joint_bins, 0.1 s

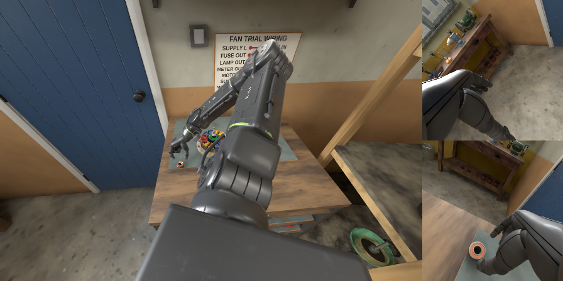R joints 24 114 -70 112 -12 22 109, 318 -457 906, -6 25 -97, 97 23 -1, 28, tips 13 11 105, 13 67 105, 5 36 62, -8 34 56, -18 33 50. L joints -30 128 25 121 78 -44 66, 504 262 1066, 0 0 -100, -100 0 0, 81, tips 13 10 103, 18 -89 104, 3 -90 105, -11 -90 102, -24 -88 86. Torso joints 730. Base. Head -75 43. Camera 74 -81 1406, 19 -71 -68, -97 -26 0

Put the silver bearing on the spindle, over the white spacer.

128 124 126 128 128 124 126 89 128 128 128 128 128 128 128 128 128 128 128 128 128 128 128 128 128 128 128 128 128 128 255 128 128 128 128 128 128 128 128 128 128 128 128 128 128 128 128 128 128 128 128 128
